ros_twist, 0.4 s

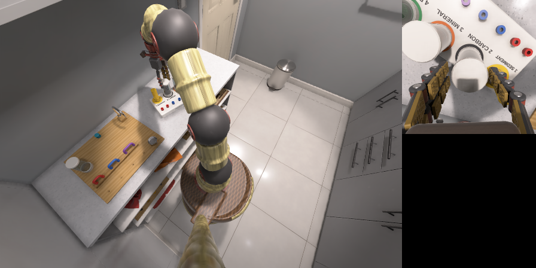R 592 -317 152, -1 0 -100, -35 94 0, 67. Base. Camera 12 135 795, 25 -38 -89, -83 -55 0

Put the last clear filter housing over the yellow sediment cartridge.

twist: {linear: {x: 0.001, y: 0.019, z: 0.085}, angular: {x: 0.00, y: 0.00, z: 0.00}}
gripper: {position: 0.074}
cmd_vel: {linear: {x: 0.000, y: 0.000}, angular: {z: 0.000}}
